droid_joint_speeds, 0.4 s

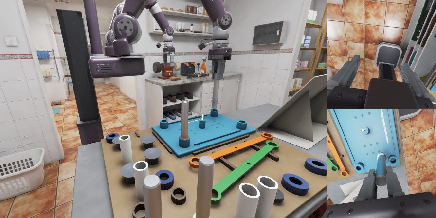R joints 23 26 21 98 -2 35 -18, 420 -344 1099, -1 -1 -100, 5 100 -1, 24. L joints -1 25 10 108 0 37 1, 439 180 1136, 0 0 -100, 0 -100 0, 94. Torso joints 877. Base. Camera -108 -884 1192, 40 86 -32, 90 -43 -2

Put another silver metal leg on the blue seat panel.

[-0.28, 0.26, -0.08, -0.31, 0.00, 0.13, 0.28, 1.00, 0.00, -0.01, 0.00, 0.01, 0.00, 0.00, 0.00, 0.00, 0.000, 0.000, 0.000, 0.000]
